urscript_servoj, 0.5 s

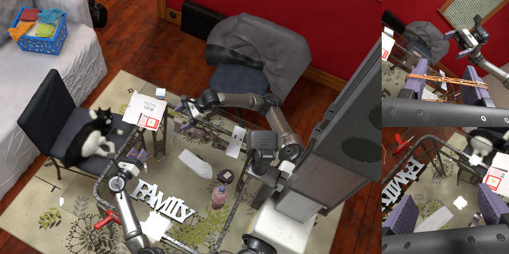R joints 49 55 -38 112 -104 62 -2, 566 -249 1063, 54 55 -64, 71 -70 0, 93. L joints 67 25 -65 70 -29 51 132, 638 8 1086, 0 -100 2, -82 1 58, 54. Torso joints 332. Base. Camera 192 546 2482, 19 -47 -86, -89 -46 6
servoj([0.8571, 0.9620, -0.6684, 1.9511, -1.8146, 1.0857, -0.0339]) # right
rq_move(2) # right
servoj([1.1608, 0.4311, -1.1293, 1.2245, -0.4994, 0.8844, 2.3045]) # left
rq_move(110) # left
set_torso([0.332])
set_base([0.000, 0.000, 0.0000])

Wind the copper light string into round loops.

servoj([0.8555, 0.9631, -0.6683, 1.9516, -1.8145, 1.0847, -0.0346]) # right
servoj([1.1511, 0.4274, -1.1375, 1.2369, -0.5059, 0.8676, 2.3019]) # left
rq_move(109) # left
